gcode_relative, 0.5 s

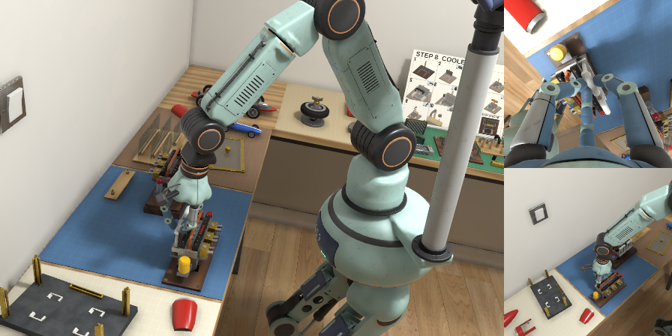R 451 64 121, 9 -3 -100, 20 -98 5, 7, tips 0 -10 145, 15 8 148, -7 2 143. Base. Camera 589 962 851, -25 -81 -52, -97 21 14

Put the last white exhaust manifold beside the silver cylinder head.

G91 G1 X0.0 Y-0.3 Z-9.4 A0.0 B0.0 C0.0 S0.0
